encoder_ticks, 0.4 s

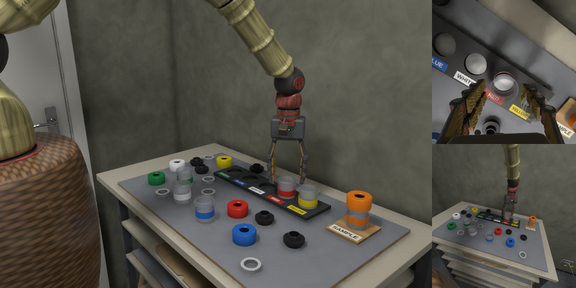R joints 10 50 25 63 0 41 -44, 735 -124 938, 1 0 -100, 56 -83 1, 72. Torso joints 411. Base. Camera -14 -751 1360, 58 75 -31, 78 -62 -3
2162,2621,2329,2769,2047,2511,1545,72,411,0,0,2048

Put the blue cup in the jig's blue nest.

2157,2498,2359,2876,2047,2498,1550,72,412,0,0,2048
